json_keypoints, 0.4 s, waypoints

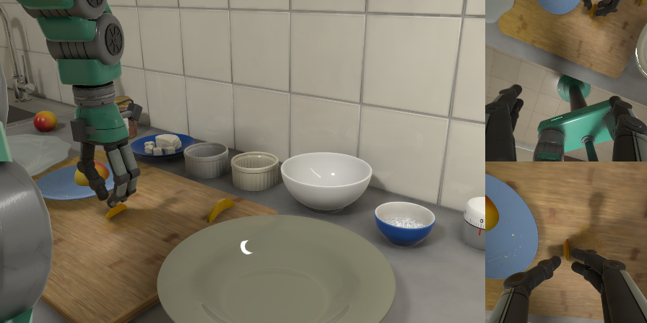R 599 -186 57, 0 0 -100, -54 -84 0, 15, tips 0 -16 145, 12 15 147, -12 15 146. L 435 -31 250, 0 0 -100, -40 -91 0, 126, tips 0 75 145, 12 -74 147, -12 -74 147. Camera -93 -395 377, 93 -1 -37, -2 -100 -3
{"right": {"points": [598.7, -185.7, 176.8, 608.3, -171.3, 56.8, 589.5, -200.4, 56.8], "thumb": [0.0, -16.4, 145.4], "index": [11.5, 15.5, 146.6], "middle": [-11.5, 15.3, 146.3]}, "left": {"points": [435.2, -30.7, 369.6, 405.7, -97.6, 249.6, 464.8, 36.1, 249.6], "thumb": [0.0, 75.1, 145.4], "index": [11.5, -74.1, 146.5], "middle": [-11.5, -74.1, 146.5]}}

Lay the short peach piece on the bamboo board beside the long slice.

{"right": {"points": [603.5, -187.4, 156.1, 613.3, -172.8, 36.1, 594.3, -202.4, 36.1], "thumb": [0.0, -16.7, 145.4], "index": [11.5, 15.2, 146.6], "middle": [-11.5, 15.4, 146.2]}, "left": {"points": [435.3, -30.8, 370.0, 406.0, -97.8, 250.1, 465.0, 35.8, 250.0]}}
